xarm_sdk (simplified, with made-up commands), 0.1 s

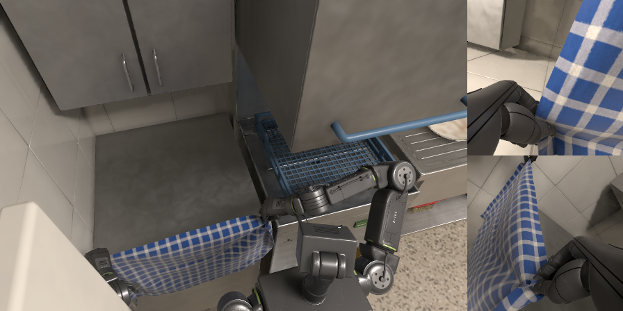R 314 39 240, 16 11 -98, 46 87 17, 0, tips 12 35 104, 18 43 106, 4 43 106, -11 38 102, -23 39 92. L 312 583 239, 39 54 -74, -90 7 -43, 0, tips 13 -38 104, 18 -43 106, 4 -37 104, -11 -38 102, -23 -40 92. Camera -178 266 1188, 63 -15 -76, -25 -97 -1
right.set_servo_cartesian([313.7, 39.0, 239.9, 169.9, 5.2, 151.3])
right.set_gripper_position(0)
right.move_thumb(12.2, 35.4, 104.0)
right.move_index(18.3, 42.7, 105.6)
right.move_middle(3.9, 43.3, 105.9)
right.move_ring(-10.6, 38.4, 102.3)
right.move_little(-22.7, 39.4, 91.9)
left.set_servo_cartesian([312.3, 582.7, 239.2, -150.2, 31.1, -78.1])
left.set_gripper_position(0)
left.move_thumb(13.1, -37.9, 104.1)
left.move_index(18.2, -42.8, 105.7)
left.move_middle(3.7, -36.6, 104.4)
left.move_ring(-10.5, -38.0, 102.3)
left.move_little(-22.7, -40.1, 92.0)

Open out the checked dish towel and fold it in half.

right.set_servo_cartesian([313.5, 39.1, 240.9, 170.0, 5.2, 151.3])
right.move_thumb(19.1, 74.5, 76.5)
right.move_index(14.9, 19.3, 92.3)
right.move_middle(4.1, 30.2, 98.0)
right.move_ring(-10.6, 38.6, 102.3)
right.move_little(-23.1, 40.1, 91.9)
left.set_servo_cartesian([312.2, 582.9, 239.3, -150.3, 31.1, -78.2])
left.move_thumb(19.7, -76.5, 76.4)
left.move_index(14.9, -17.3, 91.6)
left.move_middle(4.7, -26.1, 97.7)
left.move_little(-22.6, -40.1, 92.0)
